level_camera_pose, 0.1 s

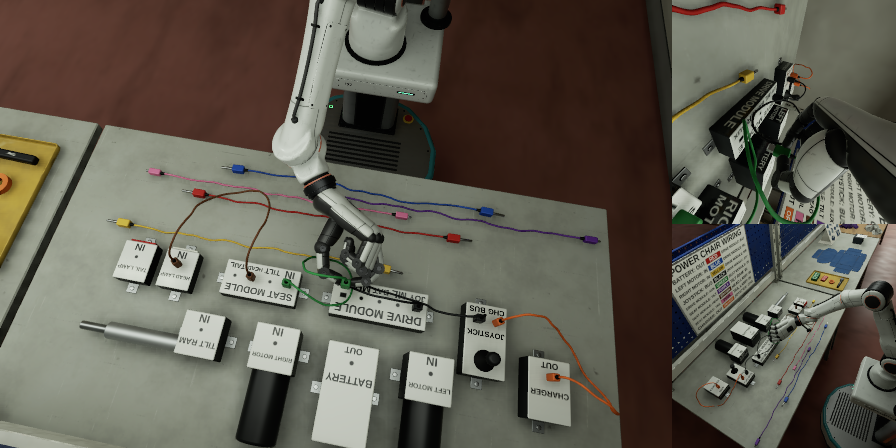R 27 812 193, -17 42 -89, 98 4 -17, 3, tips 24 50 154, 26 84 156, 9 64 89, -14 60 80, -31 59 73. Base. Camera 1790, 1 93 37, 100 -1 0
R507703298483542411598504483003t500500500i500500500m500500500r500500500l500500500 B500500500

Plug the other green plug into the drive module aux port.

R506707297483542411598504483000t502515492i503485491l501500500
